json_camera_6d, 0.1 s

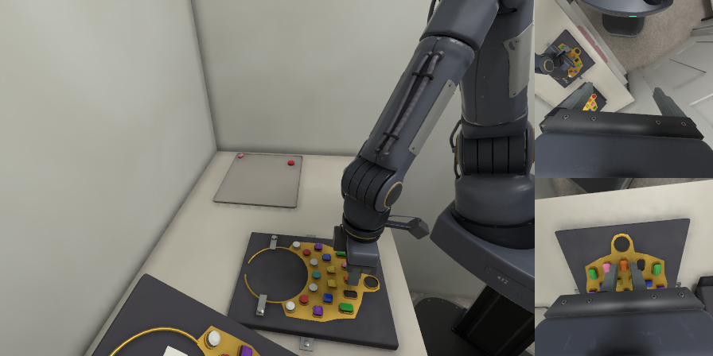R 171 191 536, 5 82 57, -16 57 -81, 23. L 363 -33 108, 5 82 57, 64 41 -65, 110. Base. Camera 518, -5 -82 -57
{"right": {"position": [0.171, 0.191, 0.536], "rotation": [0.985, 0.051, -0.164, -0.164, 0.568, -0.806], "gripper": 0.023}, "left": {"position": [0.363, -0.033, 0.108], "rotation": [0.769, -0.395, 0.504, 0.638, 0.411, -0.651], "gripper": 0.110}, "base": [0.000, 0.000, 0.000]}

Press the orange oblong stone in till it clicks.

{"right": {"position": [0.172, 0.194, 0.537], "rotation": [0.985, 0.052, -0.164, -0.164, 0.567, -0.807], "gripper": 0.023}, "left": {"position": [0.363, -0.032, 0.108], "rotation": [0.769, -0.394, 0.504, 0.638, 0.411, -0.651], "gripper": 0.110}, "base": [0.000, 0.000, 0.000]}
